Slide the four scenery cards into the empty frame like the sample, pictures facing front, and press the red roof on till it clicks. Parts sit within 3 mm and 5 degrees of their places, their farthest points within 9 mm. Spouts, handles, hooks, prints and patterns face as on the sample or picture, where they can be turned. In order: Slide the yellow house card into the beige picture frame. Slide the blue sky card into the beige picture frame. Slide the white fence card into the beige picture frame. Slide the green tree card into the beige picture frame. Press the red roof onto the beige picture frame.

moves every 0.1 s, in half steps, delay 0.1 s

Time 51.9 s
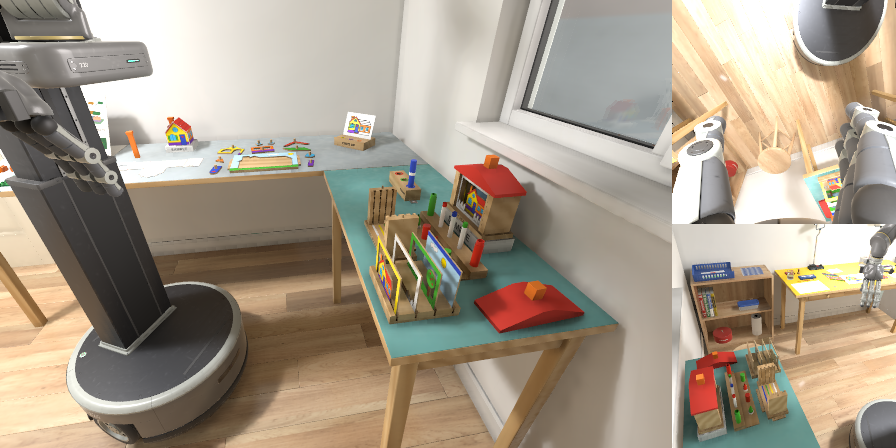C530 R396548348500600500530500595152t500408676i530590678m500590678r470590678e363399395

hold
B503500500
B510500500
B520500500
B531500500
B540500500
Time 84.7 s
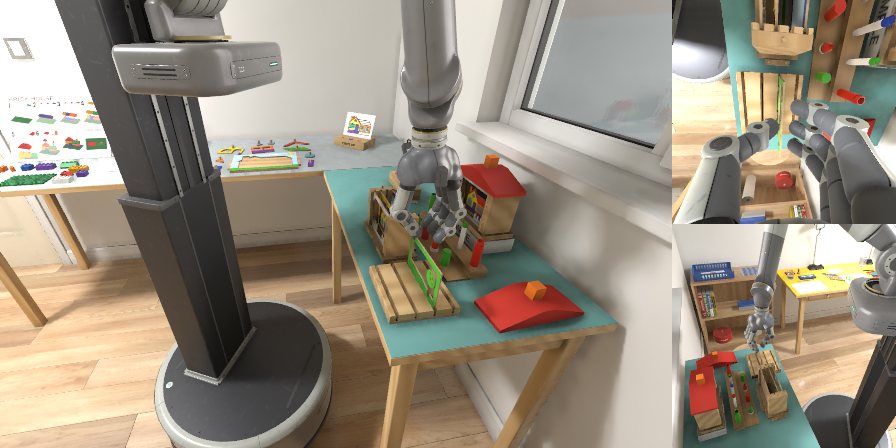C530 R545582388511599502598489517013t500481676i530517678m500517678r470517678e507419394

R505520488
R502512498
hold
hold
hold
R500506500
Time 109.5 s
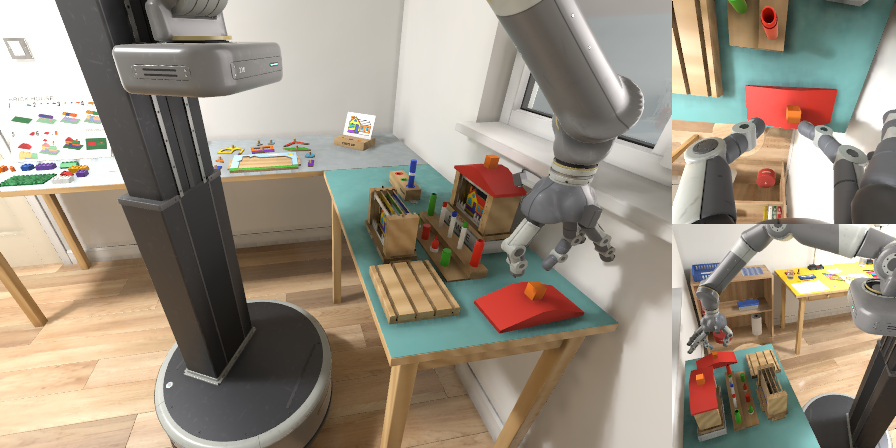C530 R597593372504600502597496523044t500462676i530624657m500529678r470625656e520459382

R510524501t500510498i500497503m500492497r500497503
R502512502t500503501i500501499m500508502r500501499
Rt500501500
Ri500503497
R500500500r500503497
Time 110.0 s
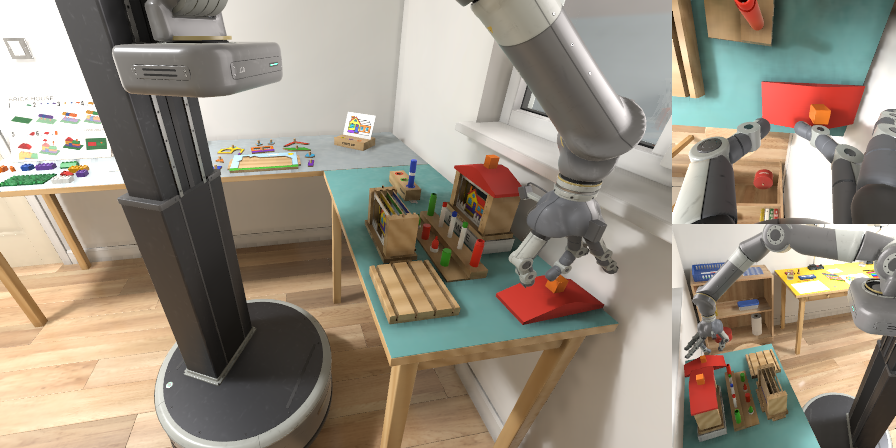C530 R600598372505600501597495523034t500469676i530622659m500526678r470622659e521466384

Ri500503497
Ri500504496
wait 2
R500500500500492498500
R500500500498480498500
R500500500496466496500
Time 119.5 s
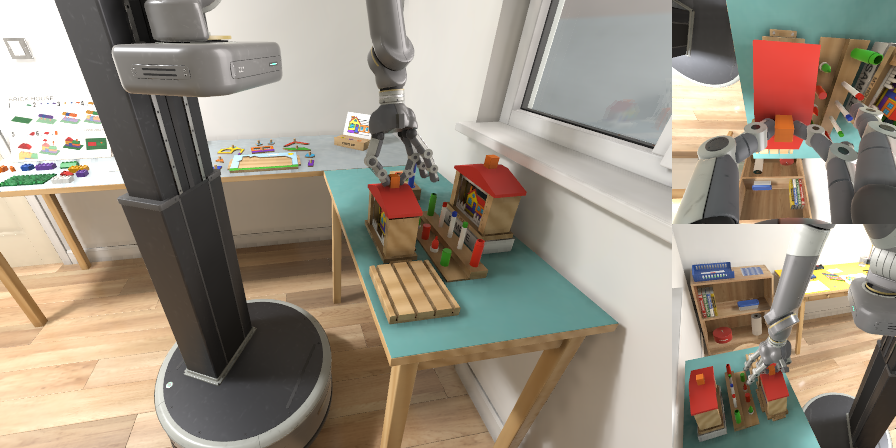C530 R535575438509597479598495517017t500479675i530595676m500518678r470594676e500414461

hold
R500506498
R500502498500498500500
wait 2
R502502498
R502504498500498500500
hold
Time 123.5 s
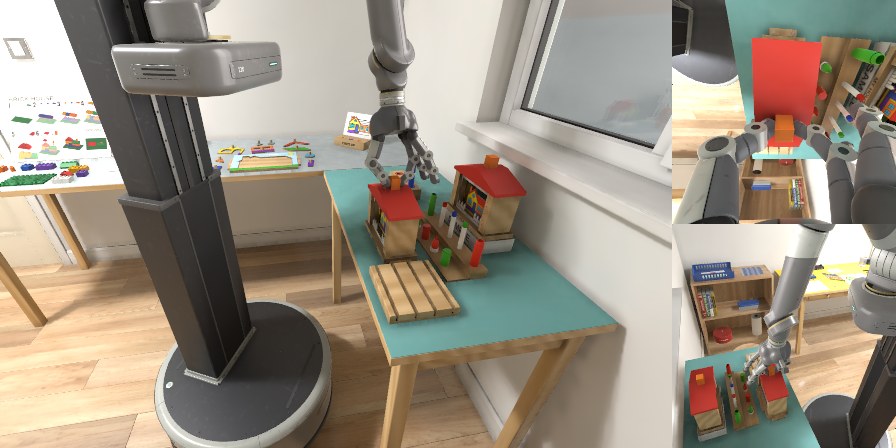C530 R536576438509597479598495518017t500479675i530595676m500519678r470594676e501415462

R502524500
R502526500
hold
R502528500
hold
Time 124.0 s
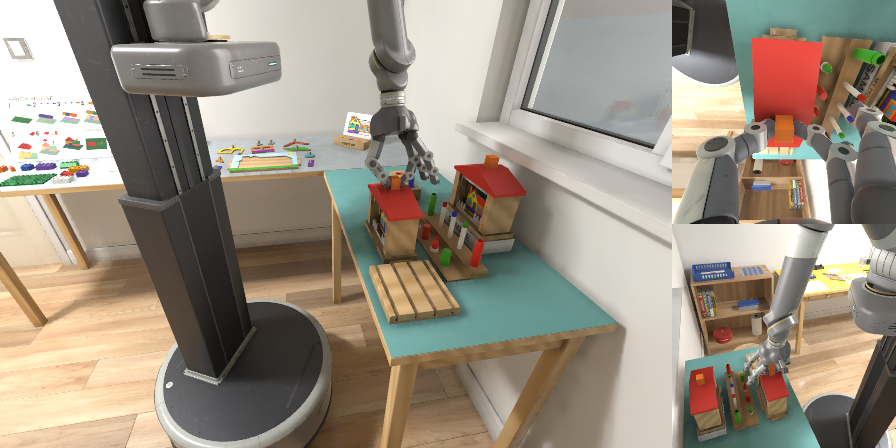C530 R536576438508597479598496518016t500479674i530595676m500518677r470594676e501415461

hold
R500520500
R500512500
R500506502
R500500502
R498498502
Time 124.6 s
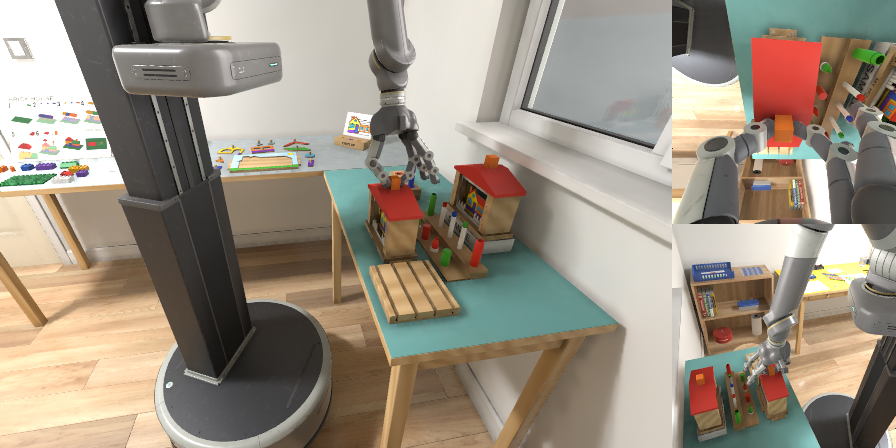C530 R536576438508597479598495518017t500478674i530595676m500518677r470594676e501415461

R498496502
hold
R500496500
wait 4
R500500500t500526489m500462479
R500502500t500511496m500483493
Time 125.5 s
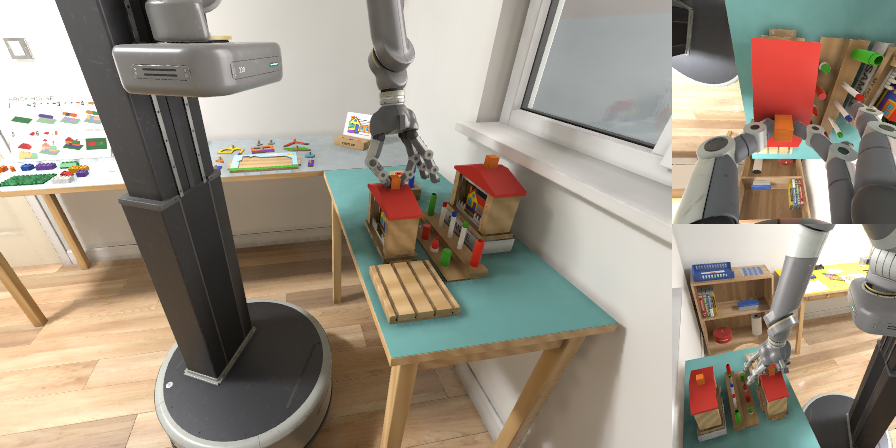C530 R536575438509597479598495518017t500478675i530595676m500518677r470594676e500414462

R500502500t500499500m500500501
Rt500498500m500501500
Rt500497500m500502500
R498498500t500497500m500503499
R498488500t500488500i500512494m500513499r500513494
R500476500t500480501i500517491m500521500r500517491
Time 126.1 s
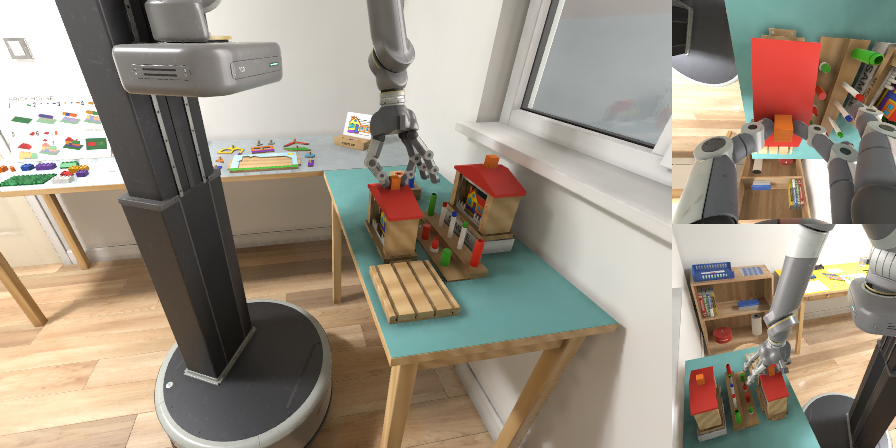C530 R536575438509597479598495518024t500474675i530595676m500521678r470594676e500414462

R500452498t500485501i500517490m500517501r500517490
R500430498i500515490r500516489
R500420500i500513490m500503500r500514490
R498424498i500510492r500509492
R500444500r500505496
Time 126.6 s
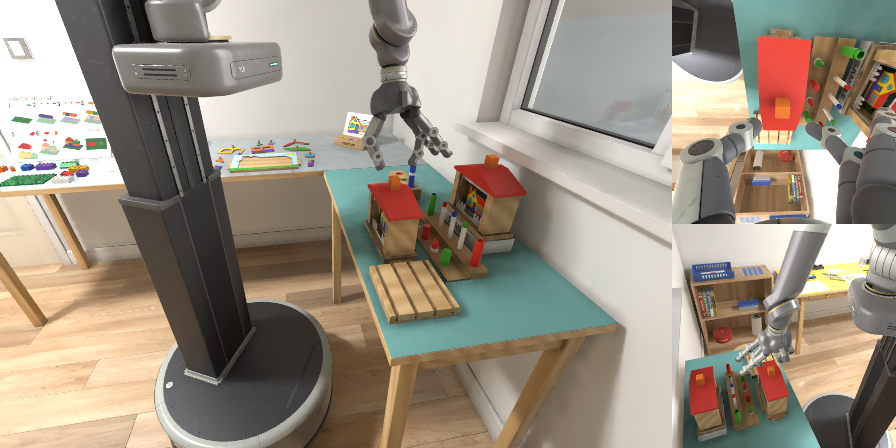C530 R536561438509597479598495518060t500457676i530619662m500541678r470619661e491402456

R500468500i500504496
R500486500i500502498
Ri500502498
hold
Rr500501499
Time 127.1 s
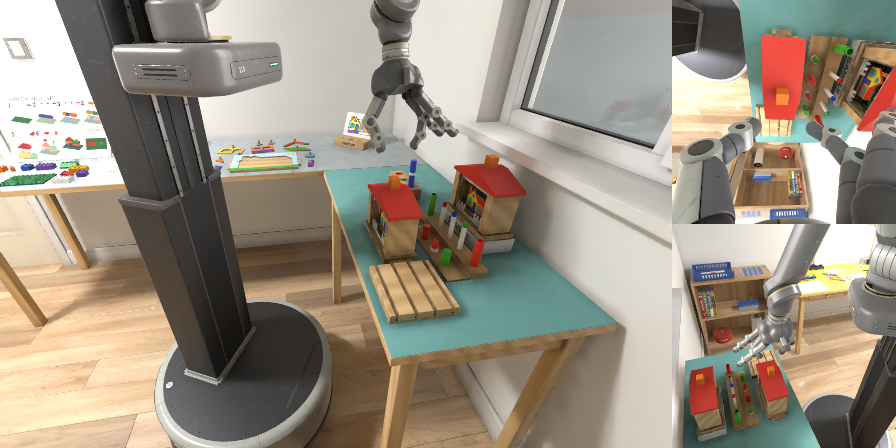C530 R536552438509597479598495518060t500457676i530622659m500541678r470624658e485397453

hold
Ri500503497
hold
hold
hold
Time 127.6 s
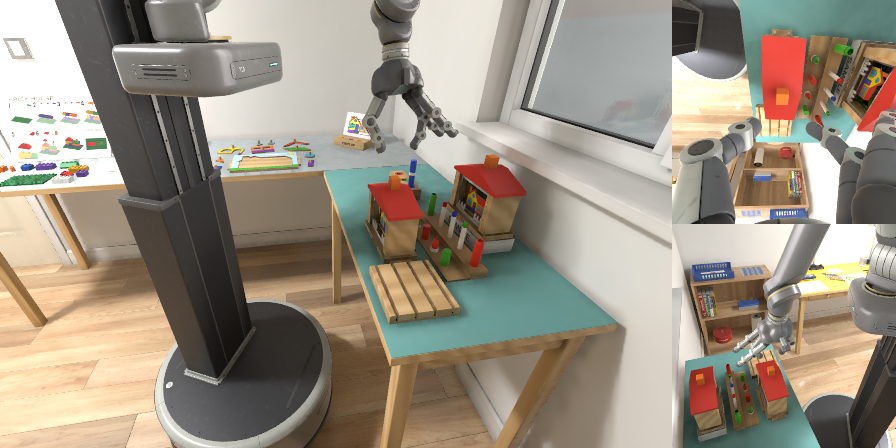C530 R536552438509597479598495518060t500457676i530622659m500541678r470623658e485397453

hold
hold
hold
hold
hold
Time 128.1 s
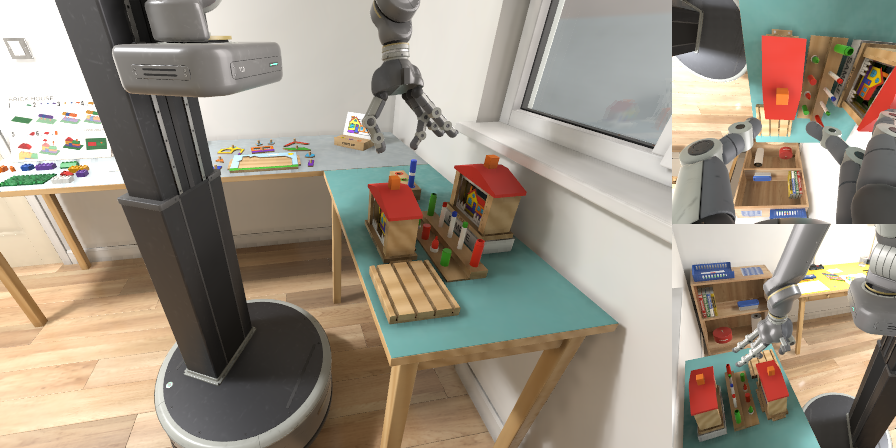C530 R536552438509597479598495518060t500457676i530622659m500541678r470623658e485397453

done
